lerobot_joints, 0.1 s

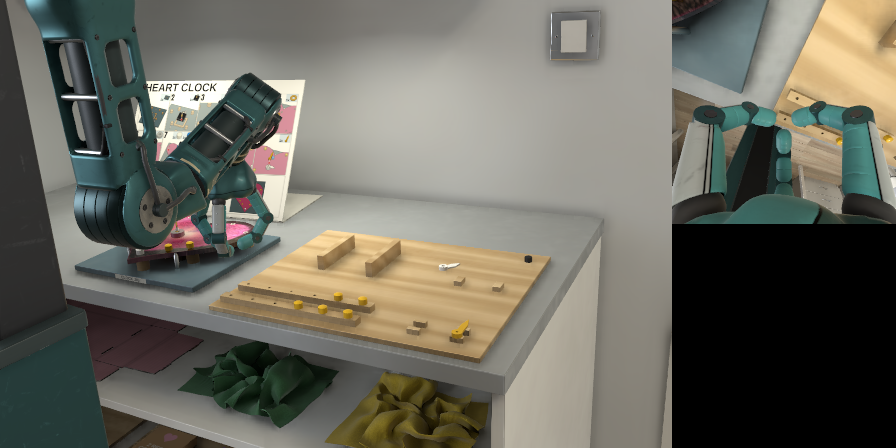R joints -5 -5 118 42 -104 109, 339 97 933, 0 1 -100, 0 -100 -1, 20, tips 0 -19 136, 16 9 136, -16 9 137. Torso joints 800. Base. Camera -411 -641 1314, 77 55 -32, 56 -82 -7
{"j1.pos": -5.2, "j2.pos": -4.7, "j3.pos": 118.0, "j4.pos": 42.0, "j5.pos": -104.4, "j6.pos": 109.5, "grip.pos": 14, "thumb_x.pos": 0.0, "thumb_y.pos": -18.7, "thumb_z.pos": 136.5, "index_x.pos": 16.2, "index_y.pos": 9.3, "index_z.pos": 136.2, "middle_x.pos": -15.8, "middle_y.pos": 9.1, "middle_z.pos": 136.7, "t1.pos": 800.2, "forward.pos": 0.0, "left.pos": 0.0, "turn_left.pos": 0.0}

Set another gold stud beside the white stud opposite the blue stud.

{"j1.pos": 8.6, "j2.pos": -7.8, "j3.pos": 120.1, "j4.pos": 42.4, "j5.pos": -107.3, "j6.pos": 104.5, "grip.pos": 14, "thumb_x.pos": 0.0, "thumb_y.pos": -18.5, "thumb_z.pos": 136.8, "index_x.pos": 15.6, "index_y.pos": 9.4, "index_z.pos": 136.4, "middle_x.pos": -15.7, "middle_y.pos": 9.5, "middle_z.pos": 136.6, "t1.pos": 800.2, "forward.pos": 0.0, "left.pos": 0.0, "turn_left.pos": 0.0}
